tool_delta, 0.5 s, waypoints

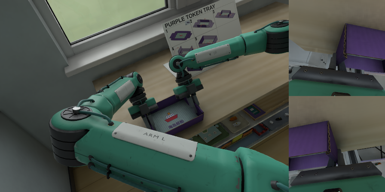R 113 607 462, 27 74 -62, 92 0 40, 7. L -77 601 380, 28 72 -64, 92 0 40, 6. Base. Camera 633, -13 72 68, 98 18 0

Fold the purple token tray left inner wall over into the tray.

R502500506500496500499 L508501514500500500498 B500500500
